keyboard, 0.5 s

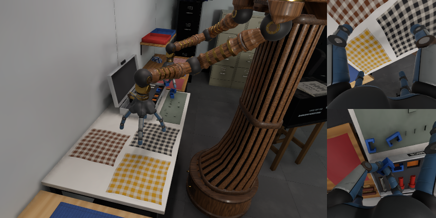R 82 702 1577, 0 100 0, -94 0 -35, 5, tips 0 -6 178, 146 0 158, 0 18 180, -110 0 179. L -72 640 830, 0 100 0, 2 0 100, 195, tips 0 110 179, 110 0 179, 0 -110 179, -110 0 179. Base. Camera 1640, 3 53 85, 100 -6 0

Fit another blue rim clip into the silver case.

R> a33 f2 w18 e20 x5
